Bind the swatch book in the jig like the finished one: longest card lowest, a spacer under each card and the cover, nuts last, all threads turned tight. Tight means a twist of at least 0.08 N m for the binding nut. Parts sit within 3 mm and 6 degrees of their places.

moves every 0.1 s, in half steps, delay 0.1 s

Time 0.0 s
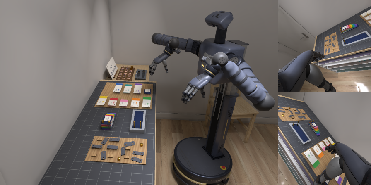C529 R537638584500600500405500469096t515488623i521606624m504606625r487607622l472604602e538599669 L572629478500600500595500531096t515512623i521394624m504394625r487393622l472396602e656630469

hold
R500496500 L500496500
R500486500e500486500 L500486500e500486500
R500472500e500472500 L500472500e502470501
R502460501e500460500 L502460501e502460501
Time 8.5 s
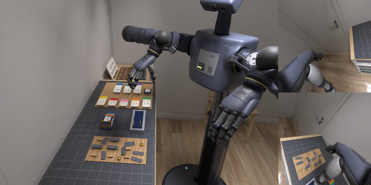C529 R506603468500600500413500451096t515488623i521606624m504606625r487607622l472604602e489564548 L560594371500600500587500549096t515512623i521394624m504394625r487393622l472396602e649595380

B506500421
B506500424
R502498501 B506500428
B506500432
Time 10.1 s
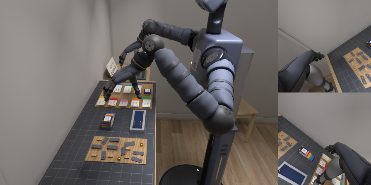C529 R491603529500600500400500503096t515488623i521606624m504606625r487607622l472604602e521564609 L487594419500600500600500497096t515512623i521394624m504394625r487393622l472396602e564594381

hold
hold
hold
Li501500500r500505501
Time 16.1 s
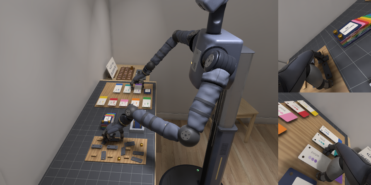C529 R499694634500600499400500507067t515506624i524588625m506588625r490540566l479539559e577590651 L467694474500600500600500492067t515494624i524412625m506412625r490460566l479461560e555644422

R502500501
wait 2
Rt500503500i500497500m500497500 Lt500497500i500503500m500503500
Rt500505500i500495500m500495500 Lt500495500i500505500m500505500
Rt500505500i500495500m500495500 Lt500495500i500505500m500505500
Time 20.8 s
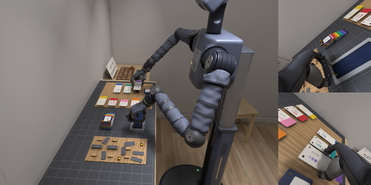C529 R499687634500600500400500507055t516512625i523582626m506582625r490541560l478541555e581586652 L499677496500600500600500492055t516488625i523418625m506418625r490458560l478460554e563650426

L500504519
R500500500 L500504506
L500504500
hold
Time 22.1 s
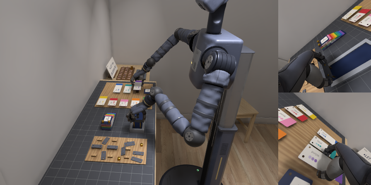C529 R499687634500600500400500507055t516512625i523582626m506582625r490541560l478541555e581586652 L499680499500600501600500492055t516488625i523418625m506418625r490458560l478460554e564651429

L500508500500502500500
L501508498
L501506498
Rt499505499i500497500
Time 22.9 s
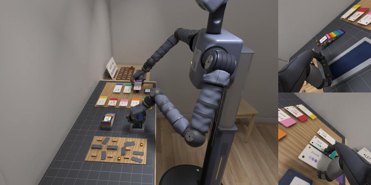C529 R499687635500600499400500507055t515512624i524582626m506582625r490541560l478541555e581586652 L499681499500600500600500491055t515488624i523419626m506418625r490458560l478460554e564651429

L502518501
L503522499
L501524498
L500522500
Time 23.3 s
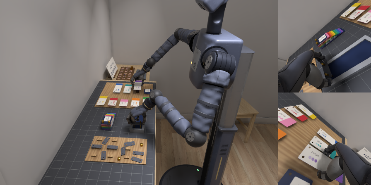C529 R499687634500600499400500507055t514512624i524582626m506582625r490541560l478541555e581586652 L500685499500600500600500492055t515488624i523419626m506418625r490458560l478460554e566652429

L500516500
L500512500
Rt501505500
L500502500t501495500
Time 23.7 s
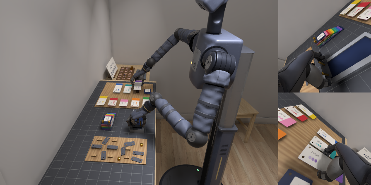C529 R499687634500600500400500507055t514512624i524582626m506582625r490541560l478541555e581586652 L499689499500600500600500492055t515488624i523419626m506418625r490458560l478460554e567652429

hold
hold
R500488487 Lt501496500i500502500
R499476470 Lt500499500i500501500m500501500
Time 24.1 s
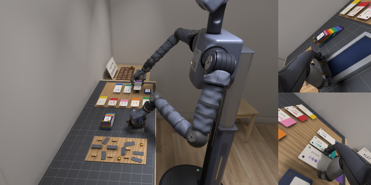C529 R499687634500600500400500507055t515512624i524582626m506582625r490541560l478541555e581586652 L499689499500600500600500492055t515488624i523419626m506418625r490458560l478460554e567652429

R501464454 Lt500501500i500499500m500499500
R501456439 L501498498t500502500i500498500m500497500
R501458420 L497484495t500503500i500496500m500496500
R501466403 L492472491t500504500i500495500m500495500
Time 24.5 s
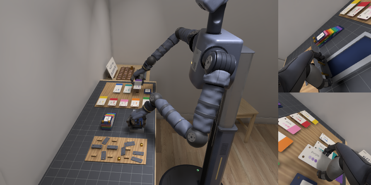C529 R499680625500600500400500507055t515512624i524582626m506582625r490541560l478541555e582585652 L500689499500600500600500492058t515490624i524417626m506417625r490458560l478460554e567652429

R501480395 L477470473t500504500r500500502l500500502
R501494391500500500500e445520488 L460472455r500501504e477478469
R499500390 L447480438i500499500r500501505e476472458
R499498390 L440488427r500501503l500500502e481470456
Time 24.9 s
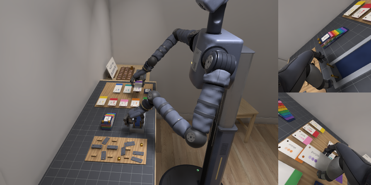C529 R500675603500600500400500508055t515512624i524582626m506582625r490541560l478541555e575587651 L495683494500600500600500492066t515494624i524413626m506412625r490459562l478460556e564649425

R503500389 L438492422500498500500r500500502e483470456
R503500389 L436496421
R503500391 L438504422r500500501l501500501
R500500392e417542440 L439510425l501500501
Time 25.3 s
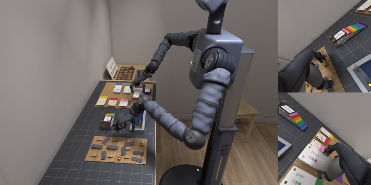C529 R500675578500600500400500508055t515512624i524582626m506582625r490541560l478541555e559596644 L481681477500600500600500492067t515494624i524412626m506412625r490459565l478460558e560643416

R501500391e415538432 L446518434
R501498391 L456522447l500500501
R503500391 L470522463
R502500393502500501500e433540410 L481516475l500501501
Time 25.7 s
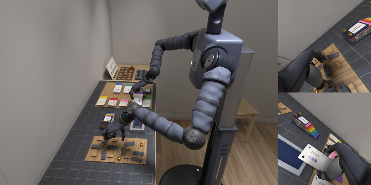C529 R500675554500600500400500508055t515512624i524582626m506582625r490541560l478541555e541605630 L469685463500600500600500492067t515494624i524412626m506412625r490460566l478460559e557638411

R503500398e441534406 L489508488
R501502403e452530410 L497502497
R501506420e468526426 Ll501500500
R501510439e479522442
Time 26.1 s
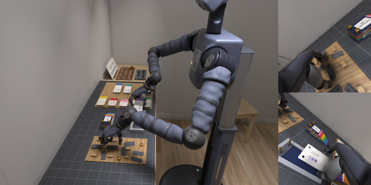C529 R501675531500600501400500508055t515512624i524582626m506582625r490541560l478541555e528613609 L466687459500600500600500493067t515494624i524412626m506412625r490460566l478461560e557638411

R502510463e489514463
R503508480
R501502492
hold
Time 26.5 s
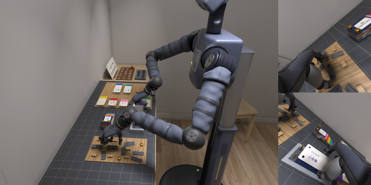C529 R501677522500600501400500508055t515512624i524582626m506582625r490541560l478541554e525616600 L466687459500600500600500493067t515494624i524412626m506412625r490460566l479461559e557638411

hold
R500500500
R499500497 L500502500
R498504480 L500510500
R496506467498500499500 L500520500
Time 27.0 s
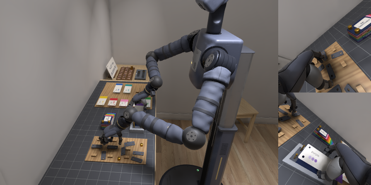C529 R501677521500600501400500508055t515512624i524582626m506582625r490541560l478541554e525616599 L466687459500600500600500493067t515494624i524412626m506412625r490460566l479461559e557638411

R498506474 L500526500
L500524500
R502504501 L500518500
R501504503 L502514501
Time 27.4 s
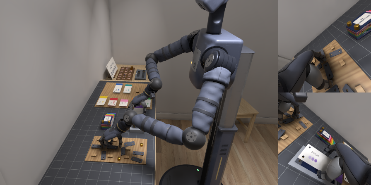C529 R500678516500600500400500508055t515512624i524582626m506582625r490541560l478541555e524618595 L466692459500600500600500493067t515494624i524412626m506412625r490460566l479461559e558639412

hold
R500504500
R501508498 L500500500
R500510500
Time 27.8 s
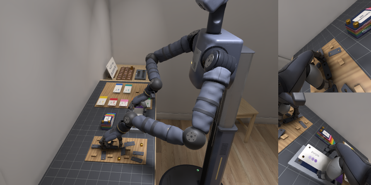C529 R500679517500600500400500508055t515512624i524582626m506582625r490541560l478541555e525619595 L466694459500600500600500493067t515494624i524412626m506412625r490460566l479461559e558639412

hold
hold
hold
hold
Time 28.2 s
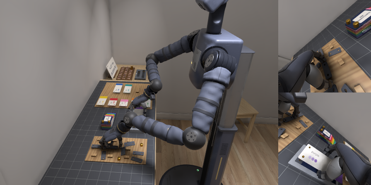C529 R501680517500600500400500508055t515512624i524582626m506582625r490541560l478541555e525619595 L466694459500600500600500493067t515494624i524412626m506412625r490460566l479461559e558639413

R500500500 Lt500495500i500503500m500504500
R500502500 Lt500494500i500504500m500505500
R502506501 Lt500494500i500504500m500505500
R503508499 Lt500496500i500504500m500504500
R501506498 Li500501500m500501500
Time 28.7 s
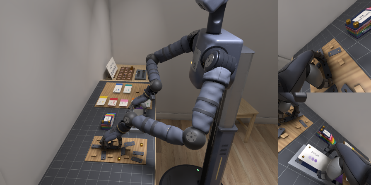C529 R501681517500600500400500508055t515512624i524582626m506582625r490541560l478541555e525620595 L466694459500600500600500493058t515489624i524416626m506417625r490460566l479461559e558639413

R500502500 Lt500495500i500501500m500502500r500500498l500500498
Lr500500497
Lt500495500i500502500m500503500r500500497l500500497
Li500503500r500500497
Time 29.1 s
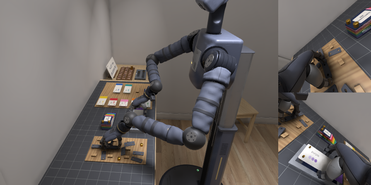C529 R501682516500600500400500508055t515512624i524582626m506582625r490541560l478541555e525620595 L466694459500600500600500493056t515488624i524417626m506417625r490460564l479461558e558639413

Ll501499498
R500500500 Lm500504499r500499498
R500504500502500501500 L500496500r500499498l500499498
R500510500 L500490500
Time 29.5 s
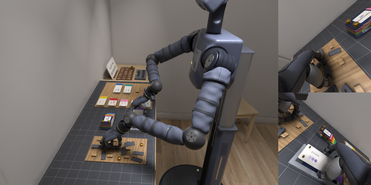C529 R501682517500600500400500508055t515512624i524582626m506582625r490541560l478541554e525620595 L466694459500600500600500493055t515488624i524418626m506418625r490459561l479460555e558639413

R500518500e499502496 L500482500
R500522500 L500476500
R500522500 L500470500
R502520501 L500470500
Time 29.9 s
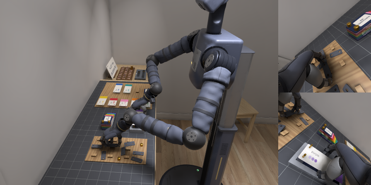C529 R501686516500600501400500508055t515512624i524582626m506582625r490541560l478541554e526621594 L466690459500600500600500493055t515488624i524418626m506418625r490459560l478460554e558639412

R502516501 L500482500
R500510500 L500494500501500498500
R500506500
hold
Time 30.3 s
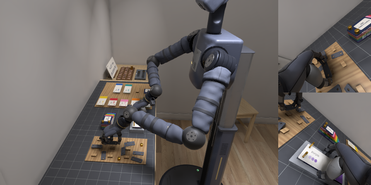C529 R501689517500600501400500508055t515512624i524582626m506582625r490541560l478541555e527622594 L467686459501600500600499493055t515488624i524418626m506418625r490459560l478460554e557638411

hold
L500500500
Rt501504500i500498500
Rt500501500i500499500m500499500
Rt500499500i500501500m500501500
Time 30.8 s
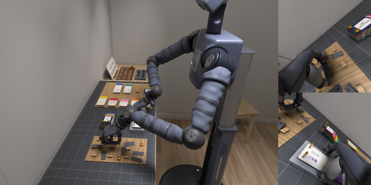C529 R501689517500600501400500508055t515512624i524582626m506582625r490541560l478541554e527623594 L466687459501600500600499493055t515488624i524418626m506418625r490459560l478460554e557638411

Rt500498500i500502500m500503500
Rt500497500i500504500m500504500
Rt500496500i500505500m500505500
Rt500496500r500500502l500500502
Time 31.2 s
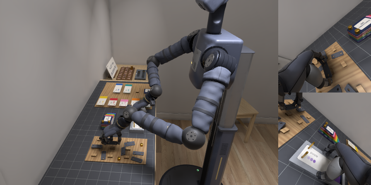C529 R501689517500600501400500508061t515509624i524585626m506585625r490541560l478541554e527623594 L466687459501600500600499493055t515488624i524418626m506418625r490459560l478460554e557638411

Rt500497500r500498503l501498503
Rr500498504
Rl501499503
R500496500r500500502
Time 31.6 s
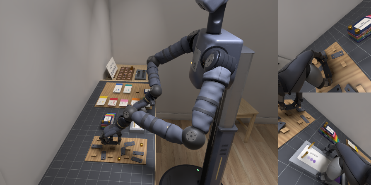C529 R501689517500600501400500508067t515506624i524588626m506588625r490540563l479539557e527623594 L466687459501600500600499493055t515488624i524418626m506418625r490459560l478460554e557638411

R499484504r500500502
R496470511l500500501
R488468536r500501501e496472537
R477474562e504466558
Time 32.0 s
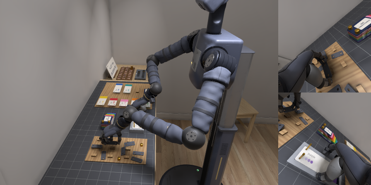C529 R500685518500600500400500508067t515506624i524588626m506588625r490540565l479539559e526621595 L466687459501600500600499493055t515488624i524418626m506418625r490459560l478460554e557638411

R470482583e516464577
R468488597e526462585
R466492602e533460585
R464498602e537462578
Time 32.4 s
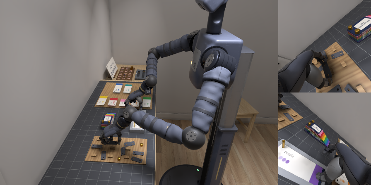C529 R493681537500600500400500508067t515506624i524588626m506588625r490540566l479539560e529613611 L466687459501600500600499493055t515488624i524418626m506418625r490459560l478460554e557638411

R464500600e542464571
R464500602e544466565 L502498501
R464498602e544466559 L509490511
R464500602e540466549 L518480521
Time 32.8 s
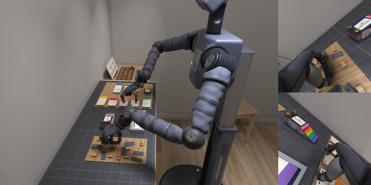C529 R485681560500600501400500508067t515506624i524588626m506588625r490540566l479539560e538605627 L467686460501600500600499493055t515488624i524418626m506418625r490459560l478460554e557638411

R464500602 L528466535
R464500602 L539458547
R466498601 L551460561
R464498602 L560468573
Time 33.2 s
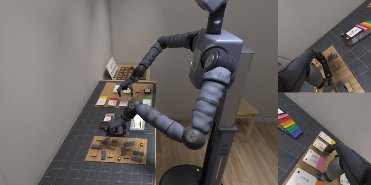C529 R477681582500600501400500508067t515506624i524588626m506588625r490540566l479539560e547599636 L474678468500600500600500493055t515488624i524418626m506418625r490459560l478460554e558639411

R464500602e521474520 L566482579499502502500
R464500602 L568494582
R464500600 L564500579e505526542
R464500600500500500500 L560502573
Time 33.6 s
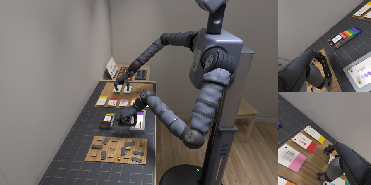C529 R469681605500600500400500508067t515506624i524588626m506588625r490540566l479539560e552594641 L488675486499600500600501492055t515488624i524418626m506418625r490459560l478460554e559644418

R464506600 L549506561
R466512596500500500500 L539510547
R470518583 L524512529
R475522568500500500500 L514508515
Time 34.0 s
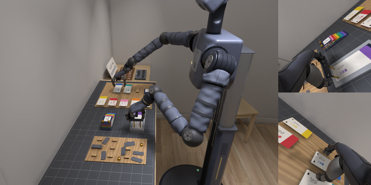C529 R461683626500600500400500508067t515506624i524588626m506588625r490540566l479539560e551592641 L498677498499600500600501492055t515488624i524418626m506418625r490459560l478460554e561649427

R482522549e478506484 L506504506
R489518534
R494508517
hold
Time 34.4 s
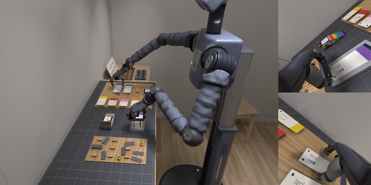C529 R457687636500600500400500507067t515506624i524588626m506588625r490540566l479539560e547593638 L499677500500600500600500492055t515488624i524418626m506418625r490459560l478460554e562650429

R500500500
hold
hold
R499510497 L498504499
R499522496 L500506500501502498500
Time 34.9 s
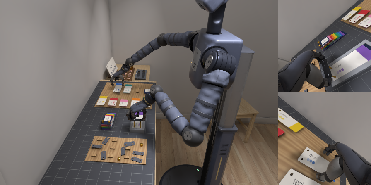C529 R457687637500600500400500507067t515506624i524588626m506588625r490540566l479539560e547594638 L499677499500600500600500492055t515488624i524418626m506418625r490459560l478460554e562650428

R499526496 L501506498
R501524498 L501504498500500500500
R500518500501500503500 L500506500
R500514500 L502506501
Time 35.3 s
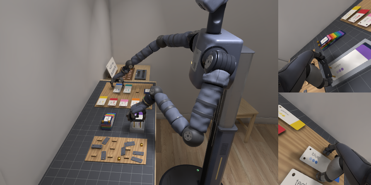C529 R457692636500600500400500507067t515506624i524588626m506588625r490540566l479539560e545597636 L499679499500600500600500491055t515488624i524418626m506418625r490459560l478460554e562650428

R500508500500500500500 L502504501
hold
hold
Lt501494500m500502500
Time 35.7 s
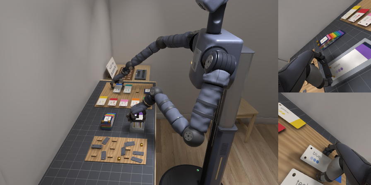C529 R457694636500600500400500507067t515506624i524588626m506588625r490540566l479539560e545598635 L499680499500600500600500491055t515488624i524418626m506418625r490459560l478460554e563650428

hold
hold
R501498503
hold
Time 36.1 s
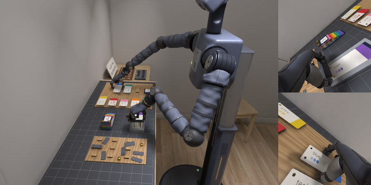C529 R457694636500600500400500507067t515506624i524588626m506588625r490540566l479539560e545598635 L500680499500600500600500491055t516488625i524418626m506418625r490459560l478460554e563650428

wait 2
Rt500506500i500496500m500495500 L500502500
L501504498500502500500
Ri500496500m500495500 L501506498t499495500
Rt500504500i500496500m500496500 L501508498
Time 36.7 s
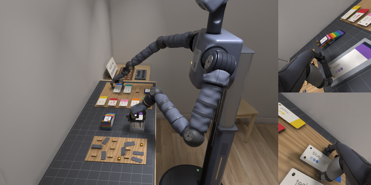C529 R457694636500600500400500507060t515510624i524585626m506584625r490540566l479539560e545598635 L499680499500600500600500491055t516488625i524418626m506418625r490459560l478460554e563650428

Rt500504500i500499500m500498500l500500499 L500506500
Rt500505500i500499500m500498500r500500497l501500498
Rt500506500i500498500m500498500l501500497
Rt500505500r500500497
